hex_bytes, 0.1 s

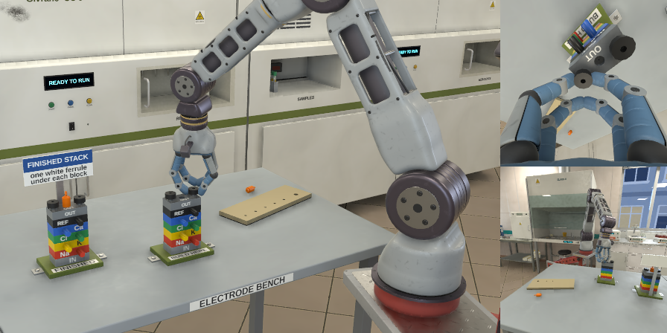R -107 545 1458, 1 99 14, -99 -1 14, 16, tips 18 -16 146, 18 16 145, -18 4 141, -18 -4 142. Base. Camera 699, 1 32 95, 100 -3 0

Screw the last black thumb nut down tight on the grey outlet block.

80D7D07FF8627FAAC6FD5800800800800800800800800800800800800800800800
